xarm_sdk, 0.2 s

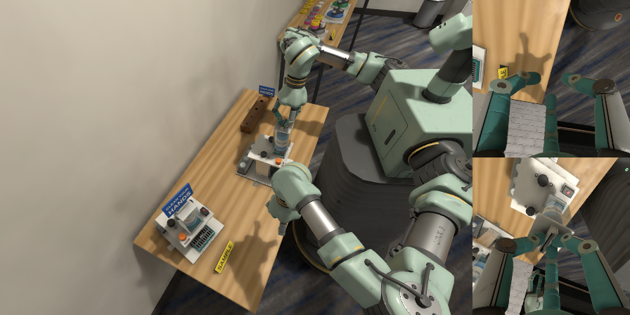R 410 -42 320, 8 12 -99, -93 38 -3, 6, tips 0 -17 146, 8 4 145, -5 4 146. L 423 271 199, 0 0 -100, -92 -39 0, 35, tips 0 26 146, 22 -13 146, -22 -13 146. Base. Camera 494 548 884, 11 -60 -79, -99 -9 -7
right.set_servo_cartesian([409.7, -42.4, 320.2, -178.2, 7.9, -112.0])
right.set_gripper_position(35)
right.move_thumb(0.0, -17.5, 146.4)
right.move_index(7.6, 3.9, 144.8)
right.move_middle(-5.4, 4.0, 145.9)
left.set_servo_cartesian([423.4, 271.4, 199.3, -179.9, -0.1, -66.7])
left.set_gripper_position(212)
left.move_thumb(0.0, 25.8, 146.3)
left.move_index(22.4, -13.0, 146.4)
left.move_middle(-22.1, -12.8, 146.3)
base.move(0.0, 0.0, 0.0)

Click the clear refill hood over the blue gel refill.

right.set_servo_cartesian([410.2, -42.0, 306.5, -178.2, 8.0, -111.9])
right.set_gripper_position(0)
right.move_thumb(0.0, 1.4, 136.4)
right.move_index(1.4, -6.1, 139.6)
right.move_middle(5.7, -13.0, 134.9)
left.set_servo_cartesian([423.2, 271.6, 199.4, -179.9, -0.1, -66.7])
left.set_gripper_position(217)
left.move_index(22.6, -13.3, 146.5)
left.move_middle(-22.3, -13.1, 146.4)
